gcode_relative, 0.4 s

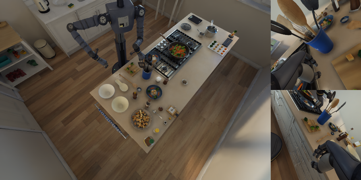R 369 -366 1029, 0 0 -100, 57 82 0, 16, tips 15 31 124, 21 62 125, 4 63 125, -13 63 122, -27 65 109. L 479 89 1031, -6 9 -99, -90 -44 1, 9, tips 15 -30 125, 15 -64 125, 6 -43 70, -10 -41 65, -22 -40 58. Base. Camera 1322 -398 2210, -38 19 -91, 39 92 3

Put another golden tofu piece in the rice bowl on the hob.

T1 G91 G1 X0.0 Y0.0 Z0.0 A0.0 B0.0 C0.0 S16.3
T2 G91 G1 X41.1 Y-86.3 Z-29.7 A-4.0 B-2.3 C-10.2 S8.7
T2 M100 (middle) -0.1 0.2 2.3
T2 M100 (ring) 0.0 1.0 0.7
T2 M100 (little) 0.4 1.1 0.7
